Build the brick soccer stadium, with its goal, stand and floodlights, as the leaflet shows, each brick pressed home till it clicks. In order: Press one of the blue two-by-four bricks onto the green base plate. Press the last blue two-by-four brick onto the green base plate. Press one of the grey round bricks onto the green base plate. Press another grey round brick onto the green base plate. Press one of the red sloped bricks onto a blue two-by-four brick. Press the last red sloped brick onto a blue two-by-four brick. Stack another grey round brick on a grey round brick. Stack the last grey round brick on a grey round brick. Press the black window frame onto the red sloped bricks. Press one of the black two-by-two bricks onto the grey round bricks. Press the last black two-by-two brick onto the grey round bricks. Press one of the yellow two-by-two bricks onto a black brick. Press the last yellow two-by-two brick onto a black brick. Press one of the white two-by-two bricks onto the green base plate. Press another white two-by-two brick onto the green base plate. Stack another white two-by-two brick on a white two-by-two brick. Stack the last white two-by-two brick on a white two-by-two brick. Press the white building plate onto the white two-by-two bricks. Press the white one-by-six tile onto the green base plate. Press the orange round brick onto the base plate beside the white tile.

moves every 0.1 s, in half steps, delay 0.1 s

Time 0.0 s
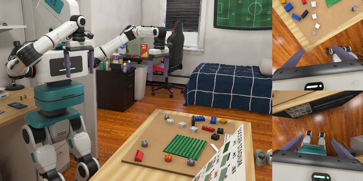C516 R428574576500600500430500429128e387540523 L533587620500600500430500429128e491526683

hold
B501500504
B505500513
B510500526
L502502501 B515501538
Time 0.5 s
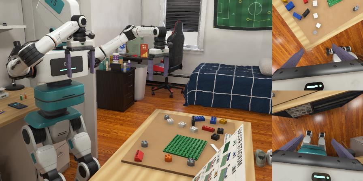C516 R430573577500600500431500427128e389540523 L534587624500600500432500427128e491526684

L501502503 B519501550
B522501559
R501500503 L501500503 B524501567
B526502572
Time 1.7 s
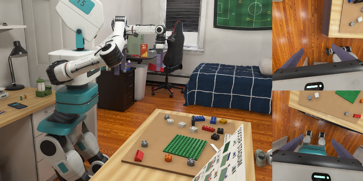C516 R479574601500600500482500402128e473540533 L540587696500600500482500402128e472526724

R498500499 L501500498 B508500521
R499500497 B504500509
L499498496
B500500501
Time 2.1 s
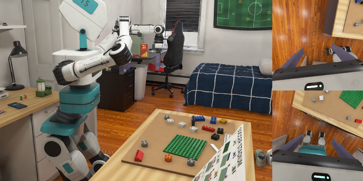C516 R483574604500600500487500401128e482540537 L539587703500600500488500401128e468526728

L500500500 B501500504
B502500506
B503500508
B504500509
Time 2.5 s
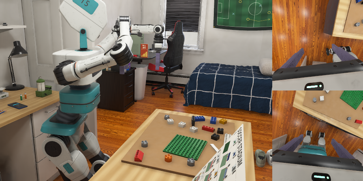C516 R483574605500600500489500401128e483540538 L538587704500600500489500401128e467526728

B504500511
B505500512
B505500513
B505500514
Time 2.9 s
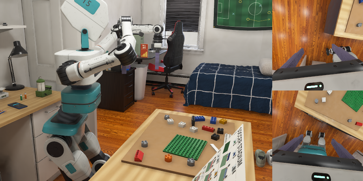C516 R486573607500600500492500400128e488540540 L537587708500600500492500400128e466526730

B505500515
B506500516
B506500516
B506500517
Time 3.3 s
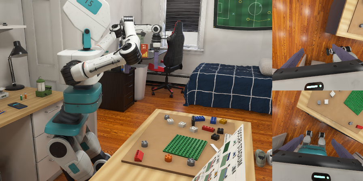C516 R489573611500600500497500400128e494540543 L535587714500600500497500400128e463526732

B507500517
B507500517
B506500517
B506500518
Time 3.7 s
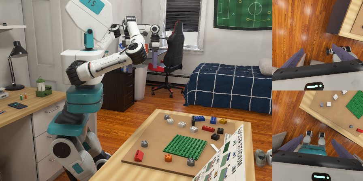C516 R492574615500600500502500400128e500540548 L533587720500600500502500400128e460526734

B506500517
B506500516
B506500516
B506500515
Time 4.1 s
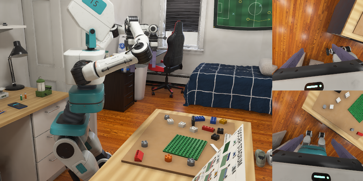C516 R494574619500600500507500400128e506540552 L530587726500600500507500400128e456526736

B505500514
B505500513
B505500512
B504500510
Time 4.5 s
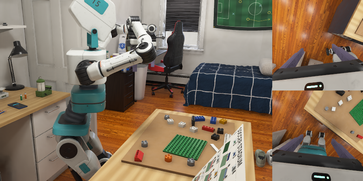C516 R496574622500600500511500401128e511540556 L528587730500600500511500401128e454526738

B503500509
B502500507
B502500506
B502500504
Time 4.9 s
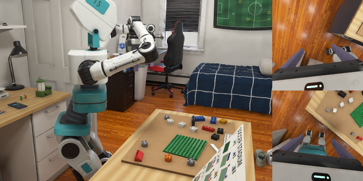C516 R498574624500600500513500401128e515540559 L526587734500600500514500401128e452526739

B501500502
hold
B500500501
hold
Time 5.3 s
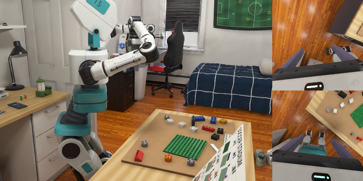C516 R498574625500600500514500401128e516540560 L526587734500600500514500401128e451526739

B501500502
B501500502
B501500503
B501500503
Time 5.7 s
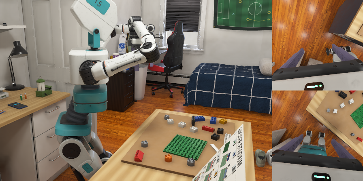C516 R498574625500600500515500401128e516540560 L526587735500600500515500401128e451526740

B502500504
B502500505
B502500505
B502500505
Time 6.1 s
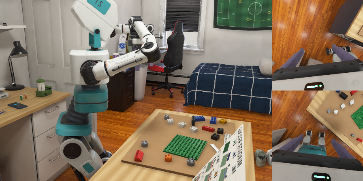C516 R499574626500600500516500401128e517540562 L525587737500600500516500401128e450526740

B502500506
B502500506
B502500507
B503500507
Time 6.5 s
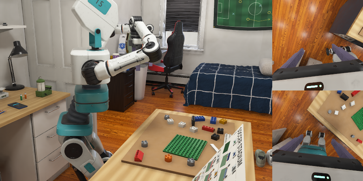C516 R500574627500600500518500402128e519540563 L524587738500600500518500402128e449526741

B503500508
B503500508
B503500508
B503500508
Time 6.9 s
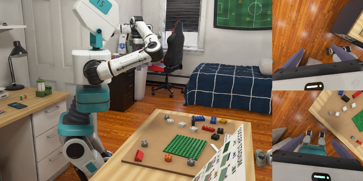C516 R501574630500600500520500402128e522540566 L522587741500600500520500402128e447526741

B503500508
B503500509
B503500509
B503500509
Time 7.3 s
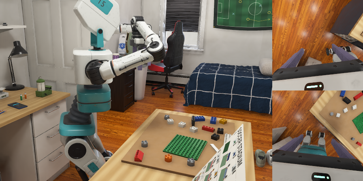C516 R502574632500600500523500403128e524540569 L520587744500600500523500403128e445526742

B504500509
B504500509
B503500509
B503500509
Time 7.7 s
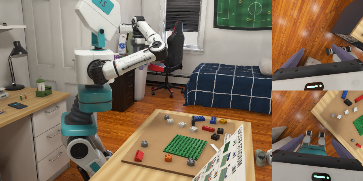C516 R503574634500600500525500403128e527540572 L518587747500600500526500403128e443526743

B503500508
B503500508
B503500508
B503500508
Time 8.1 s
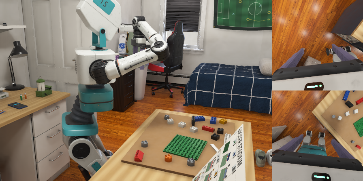C516 R504574637500600500528500404128e530540575 L516587749500600500528500404128e441526744

B503501508
B503500508
R500500500 B503500507
B502500506
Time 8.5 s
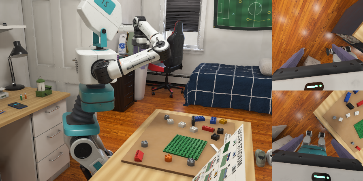C516 R504574639500600500530500405128e532540578 L514587752500600500530500405128e440526745

B502500506
B502500506
B502500506
B502500505
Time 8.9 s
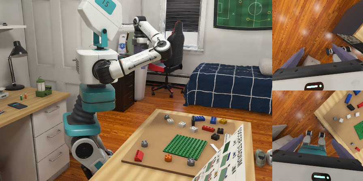C516 R505574640500600500532500405128e534540580 L513587754500600500532500405128e438526745

B502500504
B502500504
B501500503
B501500502
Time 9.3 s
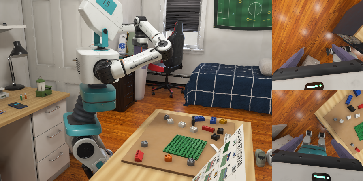C516 R506574642500600500533500406128e535540581 L512587755500600500533500406128e437526745

B501500502
hold
hold
B500500501
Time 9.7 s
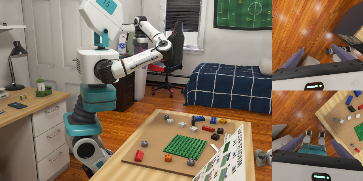C516 R506574642500600500533500406128e536540582 L511587755500600500534500406128e437526745

B500500502
B501500505
B503500507
B504500510
